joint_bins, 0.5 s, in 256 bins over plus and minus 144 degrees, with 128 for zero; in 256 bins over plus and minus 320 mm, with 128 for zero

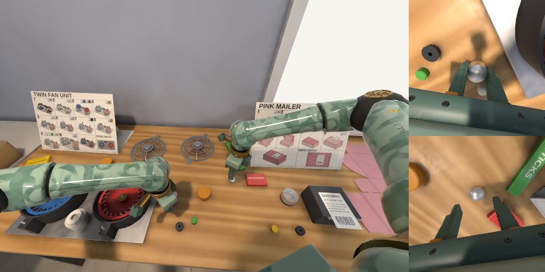R joints 96 53 -115 111 101 -78 46, 426 -259 875, 0 0 -100, 60 -80 0, 54. L joints 86 14 -111 98 99 -81 45, 400 25 837, 1 -1 -100, 92 39 0, 30. Torso joints 342. Base. Camera 143 -28 1384, 70 -25 -67, -34 -94 0

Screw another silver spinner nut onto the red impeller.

128 128 128 128 128 128 128 124 136 128 126 132 134 129 164 0 128 128 128 128
